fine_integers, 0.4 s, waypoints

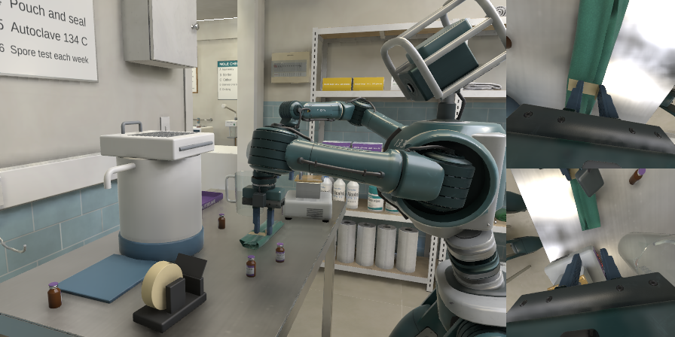R 459 -159 152, 4 16 -99, 100 0 4, 36. L 463 24 29, 0 -1 -100, -100 0 0, 26. Base. Camera 126 971 379, 36 -92 -17, -93 -36 1
45917,-15911,15221,-21571,-21602,-2128,3608,46296,2388,2923,22207,-22146,132,2637,0,0,0

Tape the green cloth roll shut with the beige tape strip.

45988,-15914,15163,-21566,-21596,-2113,3608,45600,2461,2412,22207,-22142,113,4871,13,-1,-3
